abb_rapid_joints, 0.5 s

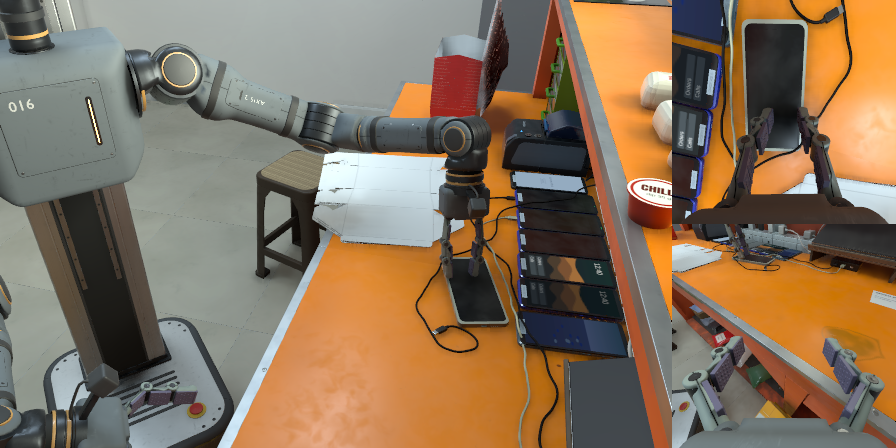R joints 41 -6 61 62 -85 105, 638 44 51, 12 92 -37, 99 -13 0, 100. L joints 27 58 71 64 -92 -42, 528 557 30, 28 -13 -95, -45 -89 -1, 36. Torso joints 538. Camera 1100 -25 650, -72 41 -56, 50 87 0
T_ROB_R: MoveAbsJ [41.5,-5.9,60.5,62.0,-85.1,105.0], vmax, fine, tool0;
T_ROB_R: g_MoveTo 99.9;
T_ROB_L: MoveAbsJ [27.4,58.4,70.7,63.8,-92.5,-42.0], vmax, fine, tool0;
T_ROB_L: g_MoveTo 35.7;
Set_torso [538.3];

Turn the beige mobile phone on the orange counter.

T_ROB_R: MoveAbsJ [41.4,-5.9,60.8,62.0,-85.1,105.1], vmax, fine, tool0;
T_ROB_L: MoveAbsJ [31.2,56.1,68.5,61.0,-95.0,-43.5], vmax, fine, tool0;
T_ROB_L: g_MoveTo 75.7;
